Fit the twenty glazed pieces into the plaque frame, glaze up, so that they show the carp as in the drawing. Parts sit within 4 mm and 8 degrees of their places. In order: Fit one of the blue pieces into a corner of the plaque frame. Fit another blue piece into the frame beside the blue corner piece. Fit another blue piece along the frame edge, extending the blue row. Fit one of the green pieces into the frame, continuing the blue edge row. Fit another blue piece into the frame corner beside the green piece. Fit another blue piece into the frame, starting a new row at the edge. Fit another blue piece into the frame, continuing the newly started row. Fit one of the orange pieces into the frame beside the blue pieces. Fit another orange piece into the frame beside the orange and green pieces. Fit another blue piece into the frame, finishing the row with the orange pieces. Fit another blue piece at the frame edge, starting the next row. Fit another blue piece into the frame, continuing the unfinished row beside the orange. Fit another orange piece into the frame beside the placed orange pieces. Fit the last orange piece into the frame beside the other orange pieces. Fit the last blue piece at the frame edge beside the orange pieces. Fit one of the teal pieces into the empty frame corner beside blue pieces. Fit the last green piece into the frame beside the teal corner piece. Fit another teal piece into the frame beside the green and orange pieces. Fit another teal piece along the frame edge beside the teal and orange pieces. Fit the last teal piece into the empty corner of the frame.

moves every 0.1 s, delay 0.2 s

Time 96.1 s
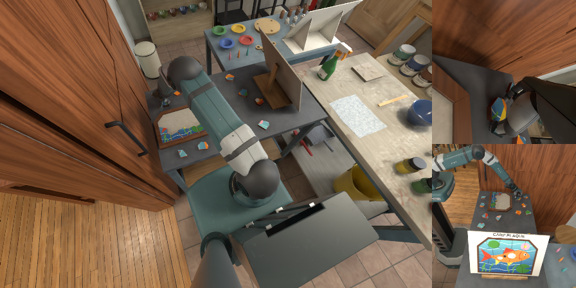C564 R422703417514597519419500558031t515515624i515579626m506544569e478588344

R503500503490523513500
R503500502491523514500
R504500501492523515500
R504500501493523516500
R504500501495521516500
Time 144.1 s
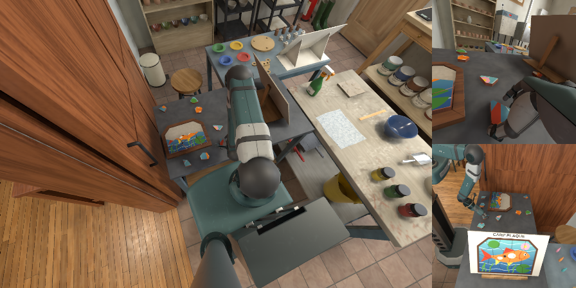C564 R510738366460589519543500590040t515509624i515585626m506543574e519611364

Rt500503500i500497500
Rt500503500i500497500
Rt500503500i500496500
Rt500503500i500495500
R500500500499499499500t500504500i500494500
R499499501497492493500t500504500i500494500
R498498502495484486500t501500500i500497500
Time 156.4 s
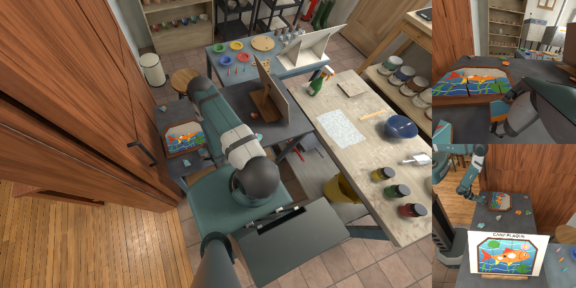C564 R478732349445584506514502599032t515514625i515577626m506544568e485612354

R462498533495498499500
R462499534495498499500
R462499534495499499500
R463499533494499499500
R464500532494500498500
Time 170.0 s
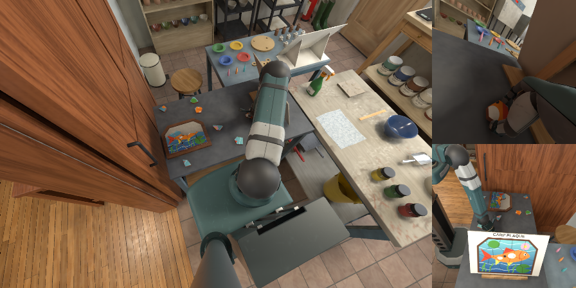C564 R557740420491600504537499593027t515516624i515573625m506543569e547605362

R496501499499476483500
R496501499500477483500
R496501499501477482500
R496501498503478481500
R497501497505480482500
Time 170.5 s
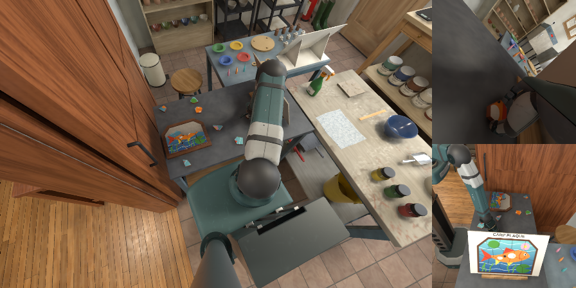C564 R556740420522597502492499600027t515517624i515573625m506543569e544605362

R498501499503488489500
R499501500501496496500
R500500500
hold
Rt500503500i500496500
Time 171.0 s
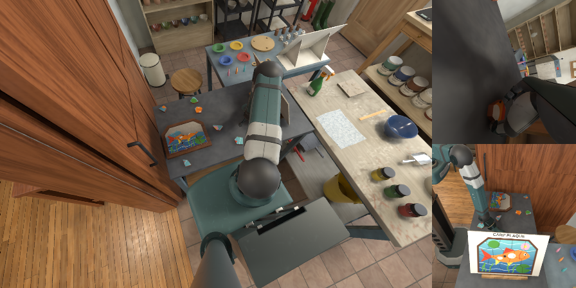C564 R555740420543589516465500594027t515516624i515573625m506543569e542606363

Rt500501500i500499500
R500498500t500499500i500501500
R500492500t500497500i500503500
R500487500499502502500t500495500i500505500
R502487501497511511500t500490500i500512500m500500503
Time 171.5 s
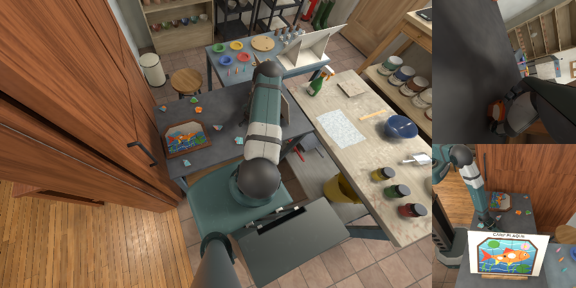C564 R555740420543589516465500594027t515516624i515573626m506543569e542606363

R504492501495522519500t500494500i500510500m500500504
R504495502496528523500m500500504
R504498501499530523500m500500503
R505498501502531523500
R504499499504531522500
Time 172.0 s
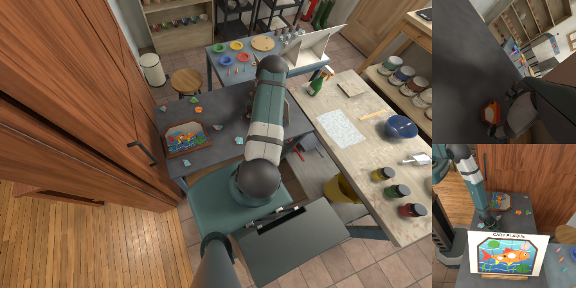C564 R556735420522597502492500600042t515508624i515585626m506543572e544600361

R504500497506531521500
R504501496509531521500
R504502496512530520500
R503504495514527519500
R502503497509516512500
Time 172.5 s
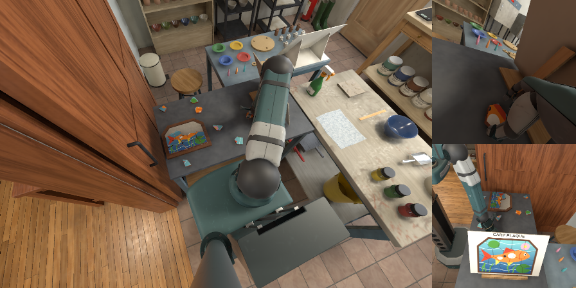C564 R556735419483598510549500587042t515508624i515586626m506543574e548600361

R501501499503505504500
hold
hold
R500505500501500500500t500506500i500496500
R500509500501501501500
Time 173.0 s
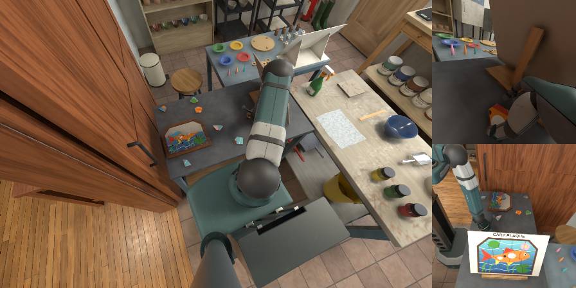C564 R557735419470591529570500572042t515508624i515586626m506543574e549603361

R500510499501501501500i500496500
R500509499501501501500t500504500i500495500
R500506500t500503500i500495500
Rt500503500i500495500
Rt500504500i500495500
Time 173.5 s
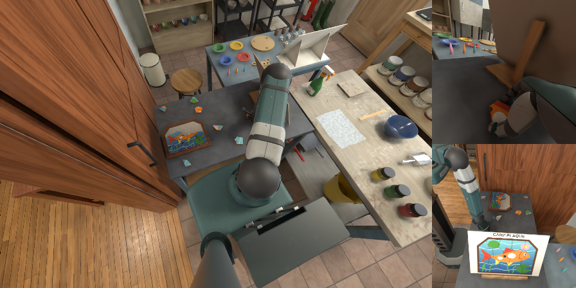C564 R556739419470590531571500570034t515513624i515581626m506543574e549608361

R500500500499499499500t500499500i500498500
R500499501495491493500t500503500i500496499m500500499
R499499503490483488500m500500497
R497499503489479485500t500505500i500496500
R497499503490477484500m500500497
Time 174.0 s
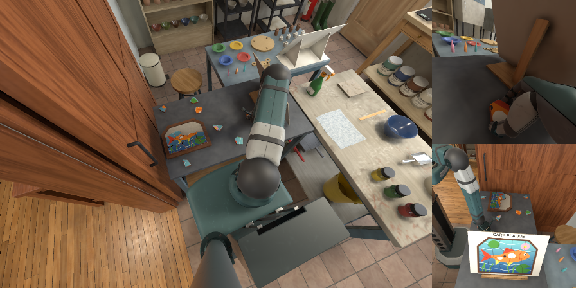C564 R557740419472592526567499574030t515515624i515576626m506543574e549607361

R497499502491477484500i501496500m500500497
R496499502493477484500
R496500501495476484500
R496500501496476484500
R496500500498477484500
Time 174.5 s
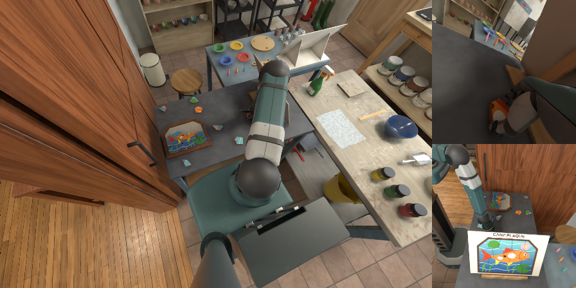C564 R556740419495600502530499595029t515516625i515576626m506543569e547604362

R496500499500478484500
R497500499500486490500
hold
hold
R500495500500498498500
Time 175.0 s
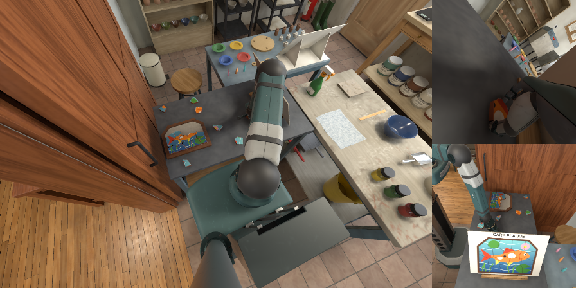C564 R555740419522597502492500600029t515516625i515576626m506543569e544604362

R498489499500495496500
R490482497500495498500
R480478494499496500500
R467482490498495501500
R457489486497493501500
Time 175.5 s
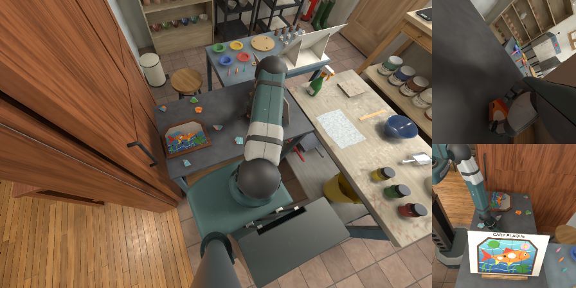C564 R554735419526597503486500599029t515516625i515576626m506543569e542600362

R452495485497492501500
R450498485497491501500
R450499485497491501500
R450500485497491501500
R449500484497491501500
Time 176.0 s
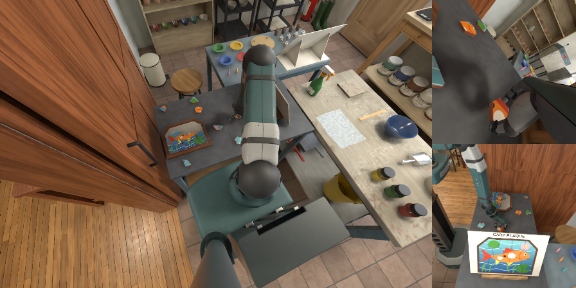C564 R531730412524597503472504596029t515516625i515576626m506543569e530591361

R449500484497491501500
R449500485497490501500
R449500485497490501500
R448500484497490501500
R449500484497490500500
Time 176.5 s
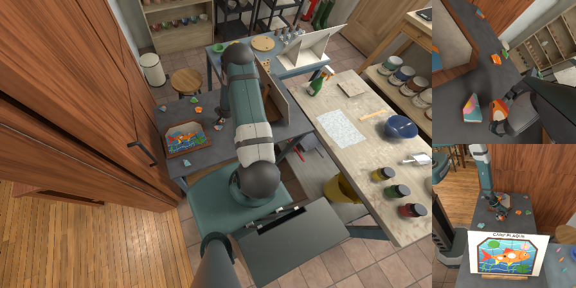C564 R505730403522598501456509589029t515516625i515576626m506543569e513589360

R449499484496490500500
R449499484497490500500
R449500483497490500500
R448501483497490500500
R449501484497491500500
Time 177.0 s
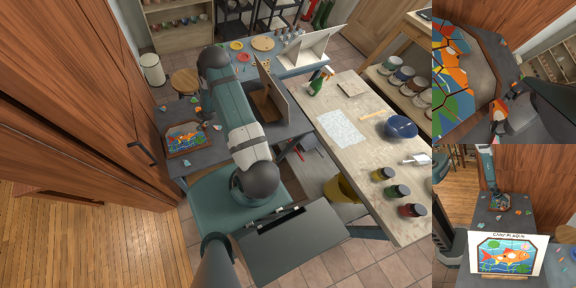C564 R478730395521598500439513578029t515516625i515576626m506543569e496588354

R451501484497491500500
R460502487498493500500
R471503490499495500500
R484502494499497500500
hold
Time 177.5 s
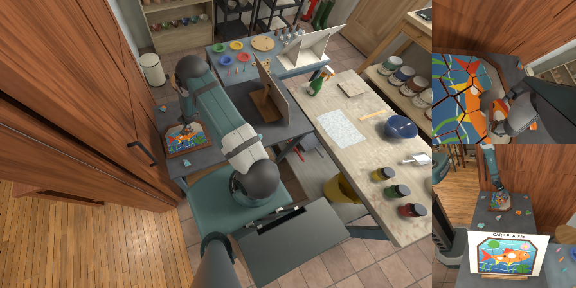C564 R454730387522597499427518566029t515516625i515576626m506543569e481590347

hold
hold
R499503499500501501500
R499506499499502501500
R500507500
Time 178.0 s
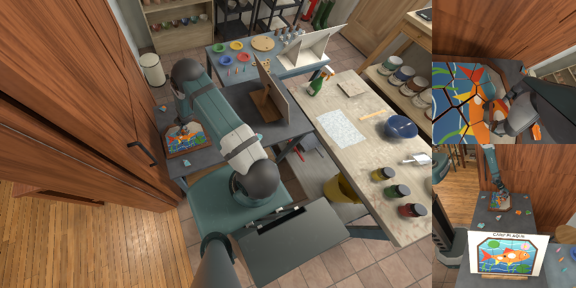C564 R449731386523597498426518564029t515516625i515576626m506543569e479591346

R500507500
R500506499
R499504498
R499502498
R500501498
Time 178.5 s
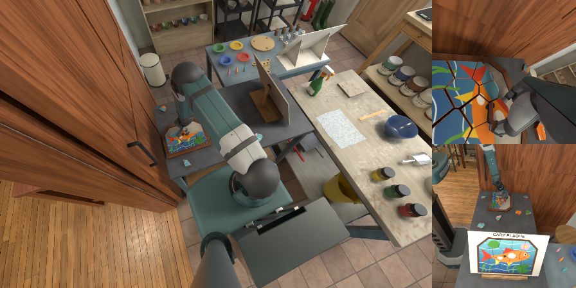C564 R449734385522597497427519565029t515516625i515576626m506543569e478595347

R500501499
hold
hold
hold
Rt501502500i500498500
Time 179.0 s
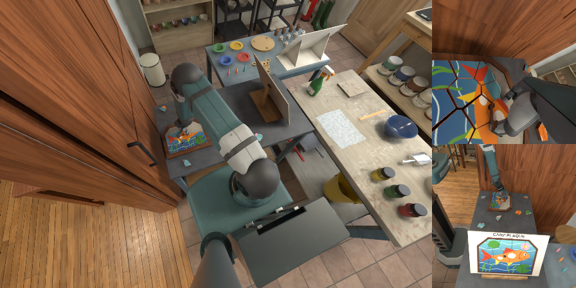C564 R449736384522598497427518565029t515516625i515576626m506543569e478595347

Rt501500500i500499500
Rt500498500i500502500
Rt500496500i500504500
Rt499494500i500507500m500500501
Rt500497500m500500503
Ri500503500m500500504
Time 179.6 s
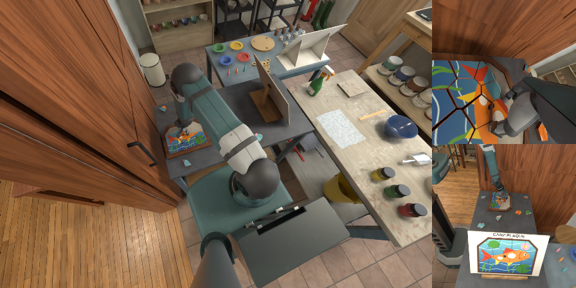C564 R449736384522598497427518565032t515514625i515578626m506543569e478595347

Rm500500504
hold
hold
R502490502501499500500t500497500i500503500
R504480508502498500500
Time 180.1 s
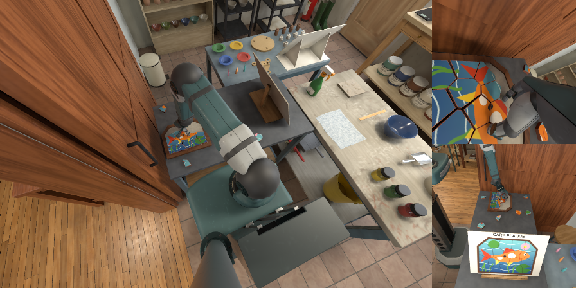C564 R449736384522598497427518565038t515510625i515583626m506543573e478595347

R510481524506496499500
R516489538509494498500
R519496546511493497500
R520499547513493497500
R520500546515492496500
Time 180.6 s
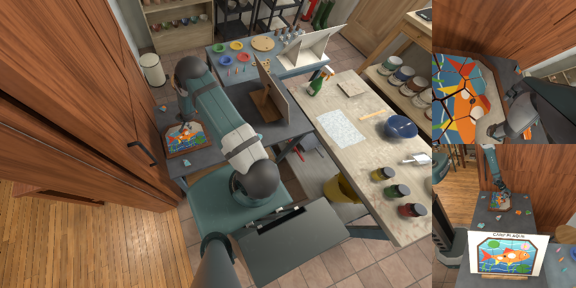C564 R453729394523597507423514563041t515508625i515586626m506543574e482591349

R520502545516492496500
R520507545518492495500
R519513542519492495500
R514517531515494496500
R508518518510496497500
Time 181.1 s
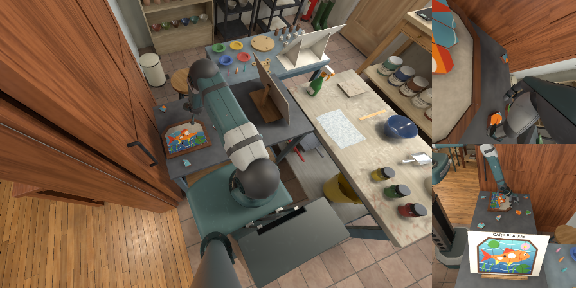C564 R463729420527589537415504553042t515508625i515586626m506543574e491600355

R504512508
hold
R500500500
hold
R500501500t500504500i500496500
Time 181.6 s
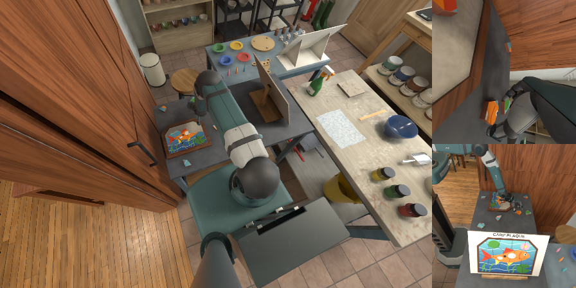C564 R467736431529581552412500548042t515508625i515586626m506543574e493611358

R500505500
R500508500t500504500
R500510500t500503500i500496500
R500509501t500503500i500496500
R500506500t500503500i500495500
R500502500t500503500i500495500
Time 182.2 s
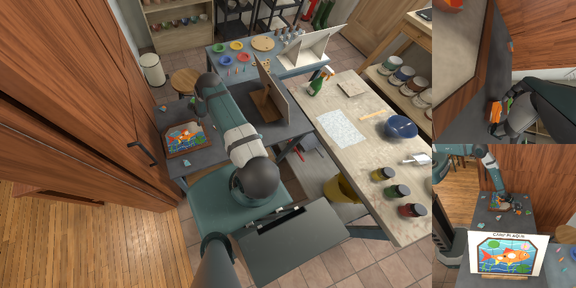C564 R467738431529581552412500548036t515511625i515582626m506543574e493614358

Rt500504500i500494500
R500499500499502501500t500502500i500497500
R500499502492508506500t500503499i500496499m500500498
R501498504485515510500t500506499i500495499m500500497
R501498504483520513500t501506499m500500497
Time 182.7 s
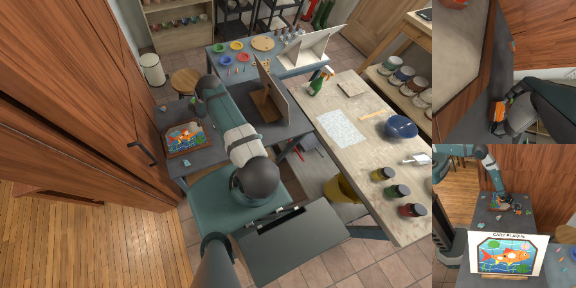C564 R467740431529581551413500549031t515514625i515577626m506543574e494616358

R501498504484522514500m500500497
R502498504486522514500
R502498503488523514500
R503499503490524515500
R503499503492524516500
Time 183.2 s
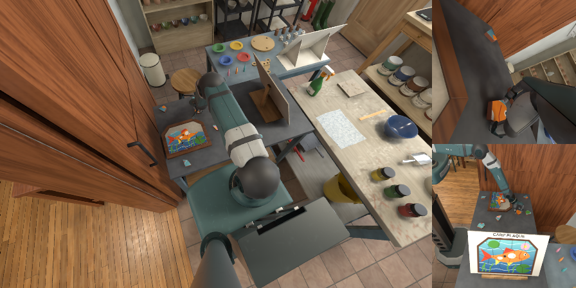C564 R467740431519597517436500577030t515515624i515576625m506543569e496614359

R504499502494524516500
R504500501495524516500
R504500500496524517500
R504500500497524518500
R504501499499523519500
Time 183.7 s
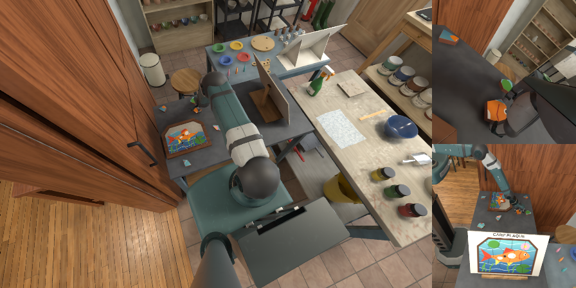C564 R468740432493600499476499597028t515516624i515575625m506543569e498614360

R504501499501522519500
R504502498503521520500
R504502498504519520500t499504500i501496500m500501499
R503501498503512513500
Ri501496499
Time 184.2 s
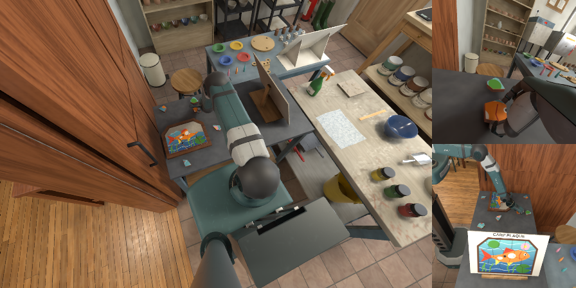C564 R469740432458591509520500598028t515516624i515575625m506543569e500615360

Ri500495499
hold
R500499500500500500500t501506500
R500495500501502502500t501507499i501494499m500500499
R501490498501503504500i501493499m500500498
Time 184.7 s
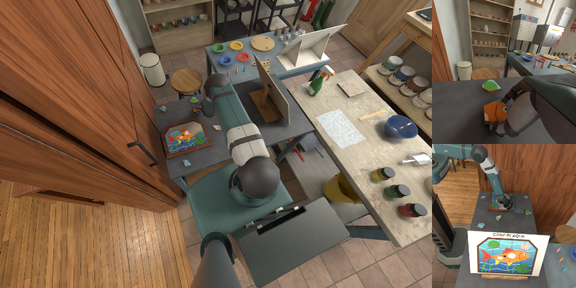C564 R469740432450585516530500595028t514516624i515574625m506544568e501617361

R500482491500503504500t501507499m500500497
R498478483498501502500
R495482470495499500500
R494489458493498500500
R493494453492498500500
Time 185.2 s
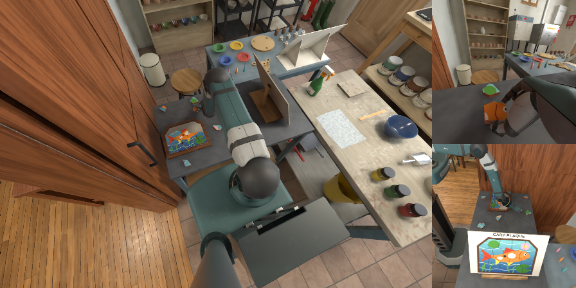C564 R469733428446582517533502594027t515517624i515574625m506544565e500609360

R493498451492498499500
R492501451491497499500
R492502453491497498500
R493502461493497498500
R495503471495497498500
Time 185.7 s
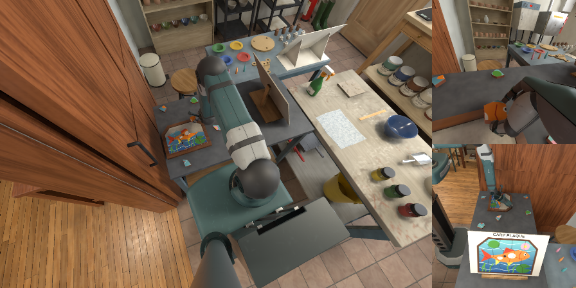C564 R466730403447584504530515594027t515517624i515574625m506544565e495597356

R496502485497498499500
hold
R499501499499500500500
hold
hold
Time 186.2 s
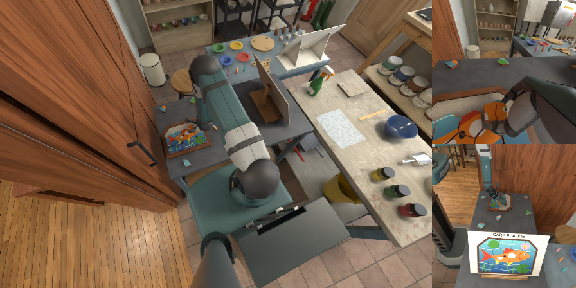C564 R464731390449586495527521594027t515517624i515574625m506544565e491594354

R499502500
R499505499
R500507499501500500500
R500507500
R500506500
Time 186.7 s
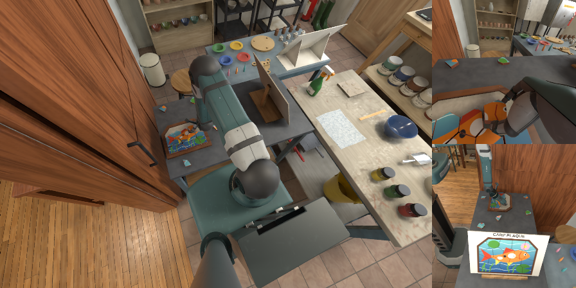C564 R464732390449586495527522594027t515517624i515574625m506544565e491595354

R500504499500500500500
R500503498
R500502498
R500501499
hold
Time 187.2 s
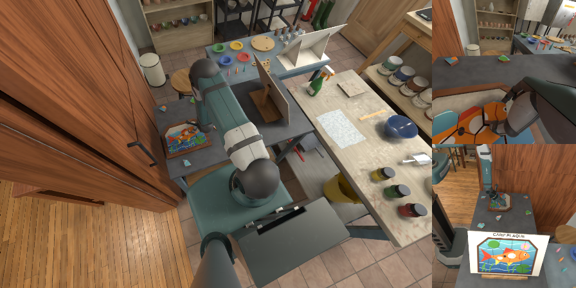C564 R464735389448586495526521594027t515517624i515574625m506544565e490598355

hold
Rt501505500i501495500
Rt500502500i500498500
Rt500499500i500501500
Rt500497500i500503500
Rt500495500i500505500
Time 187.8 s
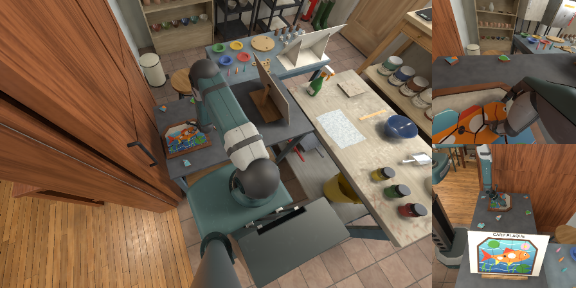C564 R464736389448585495526521594028t515517624i515574625m506544565e490599355

Rt500493500i500508500m500499504
Rt500496500m500500506
Rm500500506
Rm500500505
Rt501500500
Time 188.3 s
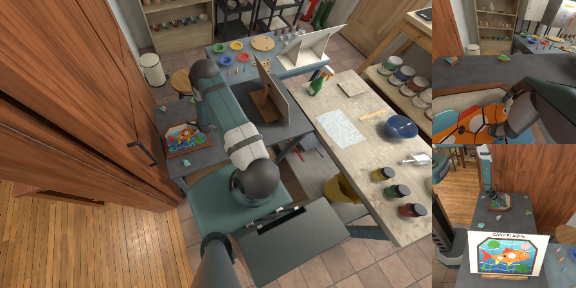C564 R464736389448585495526521594038t514510624i515583625m506544570e490599355

Rm500500502
hold
Rm500500501
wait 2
R500489500i500501500
R500476500
R498463501
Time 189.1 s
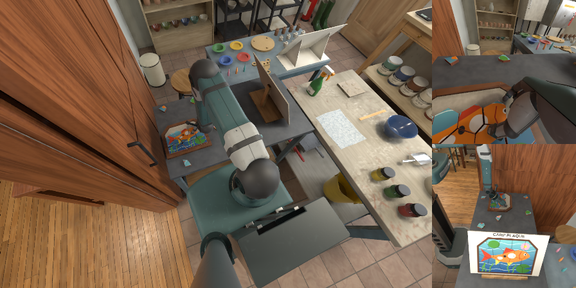C564 R464735389448585495526521594038t515510624i515583625m506543574e490598355

R496455503501499500500
R493452506501499501500
R489453508501499501500
R483457512502499502500
R477461517503498502500
